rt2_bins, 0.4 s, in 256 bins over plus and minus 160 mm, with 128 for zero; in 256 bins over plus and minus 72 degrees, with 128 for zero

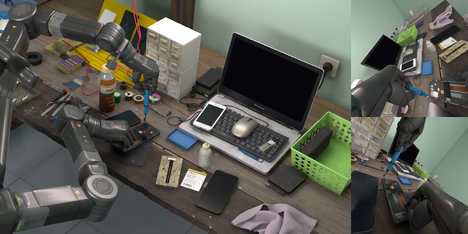R 472 230 20, 42 7 -90, 91 -2 42, 0, tips 21 44 80, 17 46 124, 6 43 74, -10 40 66, -22 38 60. L 544 348 136, 9 4 -99, -97 24 -8, 2, tips 16 -35 123, 16 -58 125, 7 -45 62, -10 -43 56, -22 -42 51. Camera 329 -1141 1264, 16 76 -63, 99 -15 7

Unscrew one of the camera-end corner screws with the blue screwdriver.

0 128 128 128 128 128 128 255 128 128 128 128 128 128 128 128 128 128 128 128 128 128 128 129 128 128 128 128 135 255 128 128 128 128 128 128 128 128 128 128 128 128 128 128 128
